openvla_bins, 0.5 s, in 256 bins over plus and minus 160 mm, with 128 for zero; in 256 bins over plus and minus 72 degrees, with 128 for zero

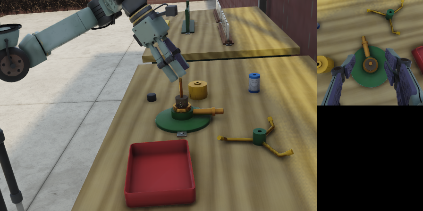R 52 -96 892, 59 79 16, -34 42 -84, 57. Base. Camera 431, -8 -91 -41

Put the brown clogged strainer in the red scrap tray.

128 132 129 127 130 128 122 128 128 128
